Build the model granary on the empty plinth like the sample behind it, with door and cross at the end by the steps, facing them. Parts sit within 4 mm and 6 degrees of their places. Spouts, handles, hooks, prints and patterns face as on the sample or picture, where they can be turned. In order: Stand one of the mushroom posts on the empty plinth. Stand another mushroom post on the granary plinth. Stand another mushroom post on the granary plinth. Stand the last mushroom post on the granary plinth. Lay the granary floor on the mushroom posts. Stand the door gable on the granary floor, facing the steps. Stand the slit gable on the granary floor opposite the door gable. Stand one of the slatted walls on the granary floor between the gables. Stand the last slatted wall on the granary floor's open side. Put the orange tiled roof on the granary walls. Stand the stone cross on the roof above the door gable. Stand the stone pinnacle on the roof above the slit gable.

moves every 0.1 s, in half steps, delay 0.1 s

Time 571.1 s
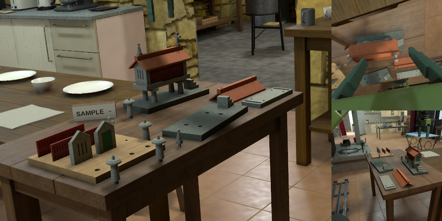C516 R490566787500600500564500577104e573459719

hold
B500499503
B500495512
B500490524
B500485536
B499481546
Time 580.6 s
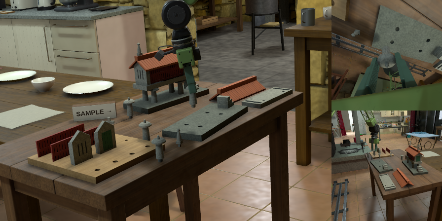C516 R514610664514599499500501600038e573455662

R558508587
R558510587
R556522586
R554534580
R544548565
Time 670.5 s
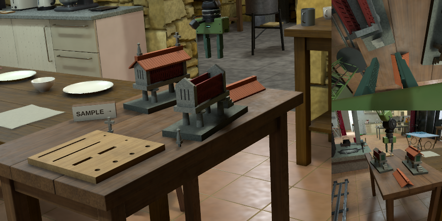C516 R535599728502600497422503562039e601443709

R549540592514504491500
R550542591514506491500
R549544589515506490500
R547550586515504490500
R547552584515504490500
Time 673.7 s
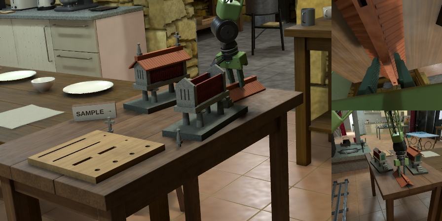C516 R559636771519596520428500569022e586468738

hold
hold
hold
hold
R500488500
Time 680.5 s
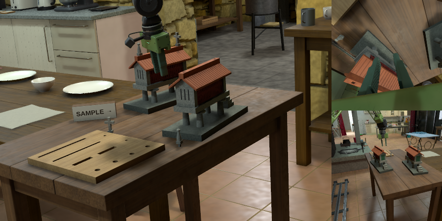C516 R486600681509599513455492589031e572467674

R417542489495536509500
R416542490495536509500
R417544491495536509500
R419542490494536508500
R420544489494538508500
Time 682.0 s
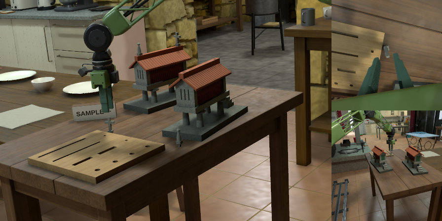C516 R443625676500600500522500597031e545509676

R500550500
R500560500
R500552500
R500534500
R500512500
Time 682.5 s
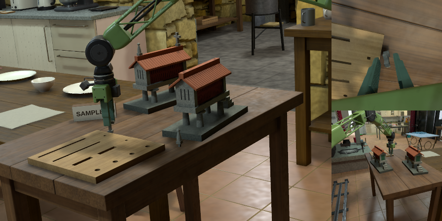C516 R443637676501600500522500597031e543515676

hold
R500500500
hold
R500500500500500500469
hold
hold
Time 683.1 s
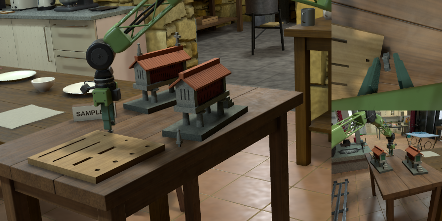C516 R443638676500600500522500597023e542516676

hold
hold
hold
hold
hold
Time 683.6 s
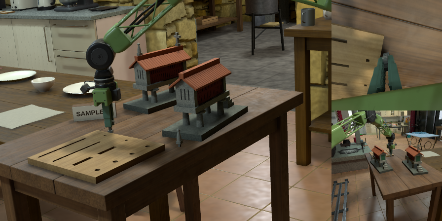C516 R443638676500600500522500597008e542516676

hold
hold
R500488500
R503472500
R514448504500502500500
R529432510500506500500
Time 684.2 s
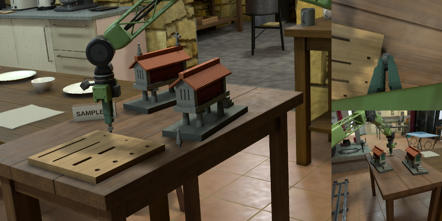C516 R444634676500600500523500597008e543514676

R550422516500508500500
R568424521500510500500
R579430525500510500500
R586436527499510498500
R590442529499510498500
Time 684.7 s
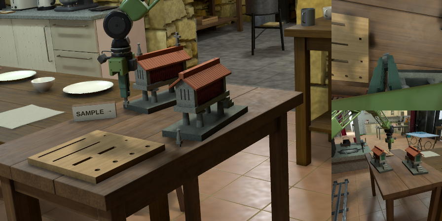C516 R460615681499600500531500595008e555490679

R591446531500510497500
R591448531500510497500
R593450529500510500500
R594450531500510500500
R594450531500510497500
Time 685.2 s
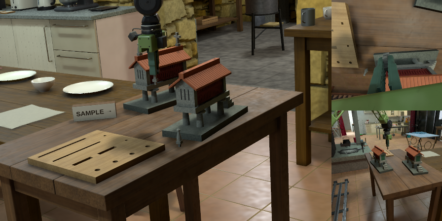C516 R485600689499600500540501592008e573466684

R591452531500510497500
R593450529500510497500
R594452531500510500500
R592454532500510500500
R597458531500510497500
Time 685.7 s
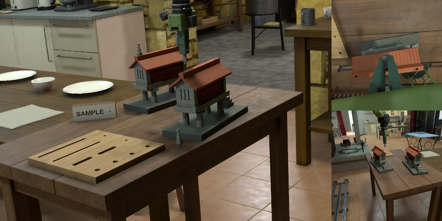C516 R511587698499600500548501588008e593446688

R594468531500510497500
R583488527499508498500
R565508521499506498500
R537522513502504499500
R514526504
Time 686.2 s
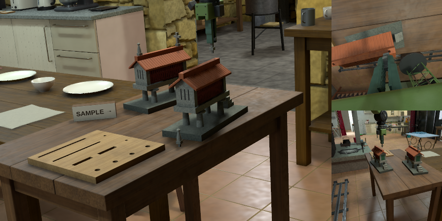C516 R533584705500600500555500584008e609435692

R502518499
hold
hold
hold
hold
R498502501
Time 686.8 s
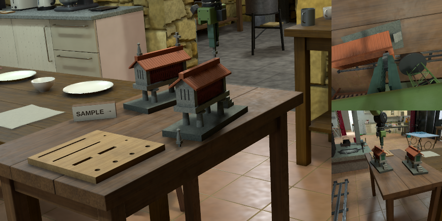C516 R533586705500600500555500584008e608436693

R498506501498500501500
R498510501
R500510500
R500510500
R500510500
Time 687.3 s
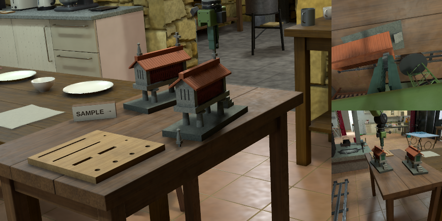C516 R533588705500600499555501584008e607436693

R500510500
R500510500
R500508500
hold
hold
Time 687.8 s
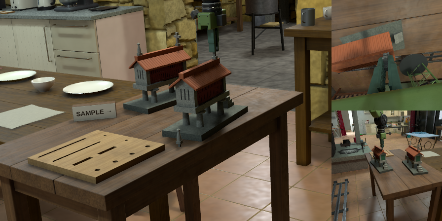C516 R533590705500600500555501584008e605437693

R500502500500500500515
hold
hold
hold
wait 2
R500486500500500500508
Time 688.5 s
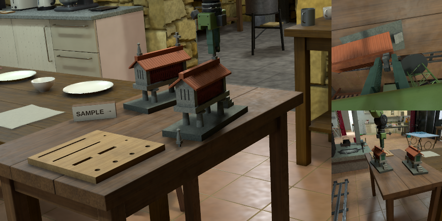C516 R533591705500600500555501584024e605438693

R500470500
R502450499
R496440493
R486446470
R471462444499498498500
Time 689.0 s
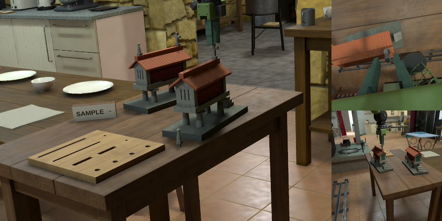C516 R533581705499600500555501584032e611433692

R457484421
R454500411500498500500
R451514405
R451518405500498500500
R451522405500498500500
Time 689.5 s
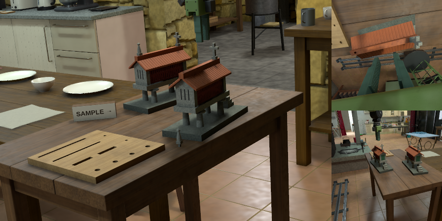C516 R522577684500600500554500584032e607435681

R451524408
R452532409498498501500
R454538411
R456550414500498500500
R460560421500496500500
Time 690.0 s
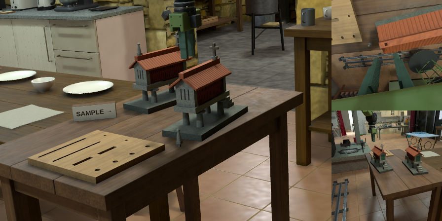C516 R508586656500600500552500585032e592447664

R465574433
R471584444
R478594456500498503500
R483598467
R489594481500498500500
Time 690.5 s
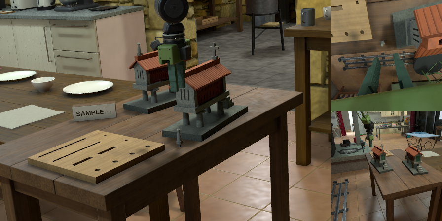C516 R500609640500600500550500587032e577463654

R493588488
R496564493
R499536498
R501516502
hold
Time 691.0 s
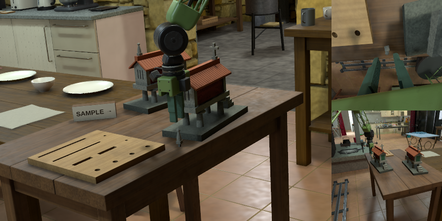C516 R498626638500600500550500587032e570472651

hold
hold
R500508500
R500522500500502500500
R499542498500504500500
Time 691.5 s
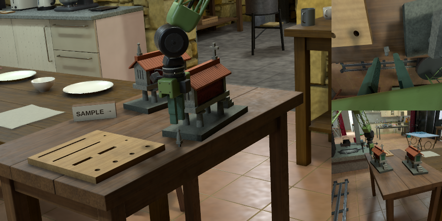C516 R498627638500600500550500587032e569473651

R499556498500504500500
R500558500
R500550500
R501536502
R500524500
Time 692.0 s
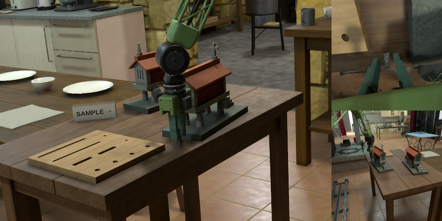C516 R498640638500600500552500586032e563482650

R500510500
hold
hold
hold
R500500500500500500469
hold
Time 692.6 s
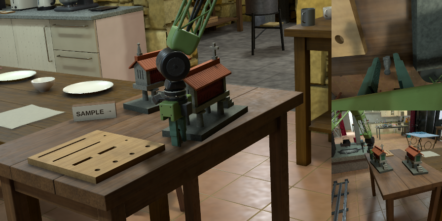C516 R498643638500600500552500586032e561484650

hold
hold
hold
hold
hold
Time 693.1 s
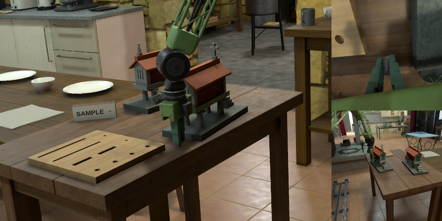C516 R498643638500600500552500586014e561484650

hold
hold
hold
R500488500
R500474500
R501450502
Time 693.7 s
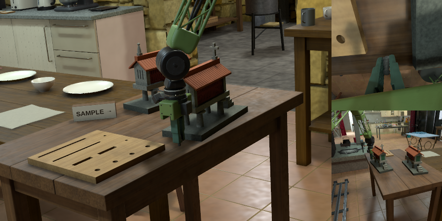C516 R498641638500600500552500586014e563482650

R501432502500502500500
R502412506
R502402509
R504398515500502500500
R505400519
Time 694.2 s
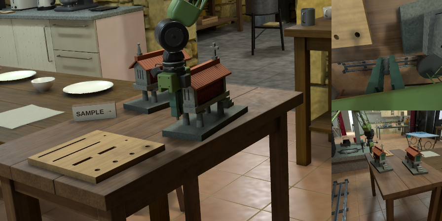C516 R499620639500600500552500585014e571470652

R508402528
R511404535500502500500
R514412548
R516422560
R520436567500502497500
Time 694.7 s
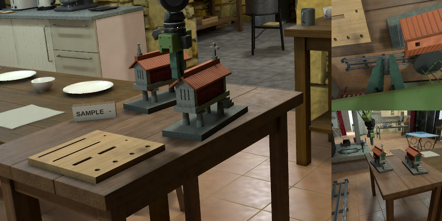C516 R502592651499600500554501584014e588451662

R521450569
R516482557500502500500
R512512542
R505528522
R501526507
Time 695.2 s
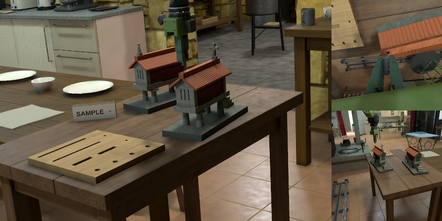C516 R506588664500600500555500584014e592447669

R500516500
hold
hold
hold
hold
R500504500
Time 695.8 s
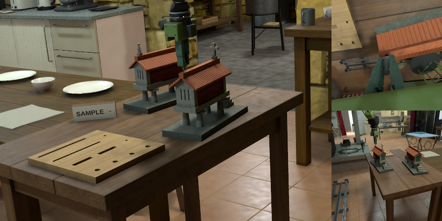C516 R506591664500600500555500584014e590448670

R500506500
R499508498
R500506500498500501500
R500508500
R500508500
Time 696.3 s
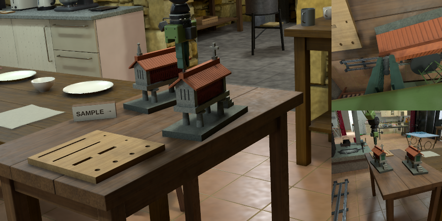C516 R506593664499600499555501584014e589449670

R499508498
R500508500
R501508502
R500508500
hold
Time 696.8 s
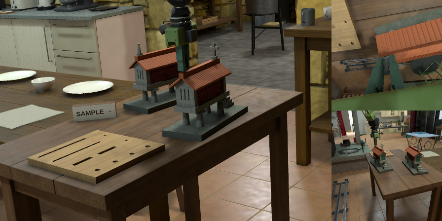C516 R506595664499600499555501584014e588450670

R500502500
hold
hold
R500502500500500500510
hold
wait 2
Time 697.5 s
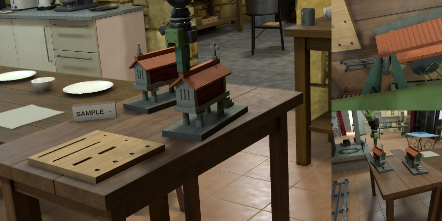C516 R506596664499600499555501584024e588450670

hold
hold
R500486500500500500540
R500470500500500500540
R502448499500500500540
R503432500500500500540
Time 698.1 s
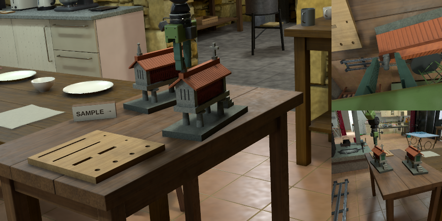C516 R506591664499600499555501584044e589449670

R521424500500500500539
R541430502
R562448503
R572466505
R559480502
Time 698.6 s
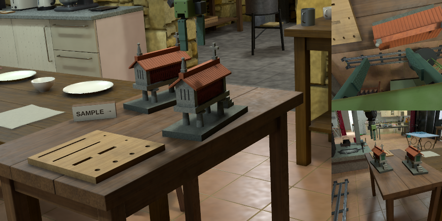C516 R516574665499600499555501584090e604438671

R537488500
R516498500
R506498500
hold
hold
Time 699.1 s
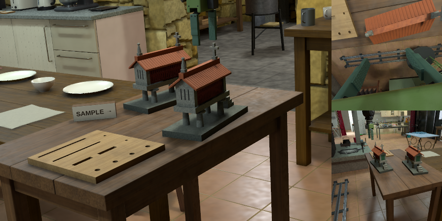C516 R523572665499600499555501584090e611433671

hold
hold
hold
hold
hold
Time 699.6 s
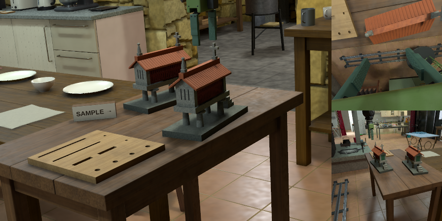C516 R523572665499600499555501584090e611433671

hold
hold
hold
hold
hold
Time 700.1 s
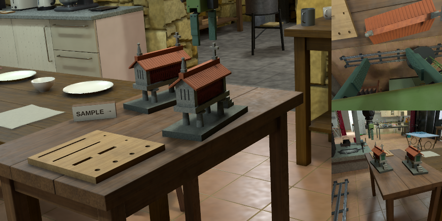C516 R523572665499600499555501584090e611433671

done
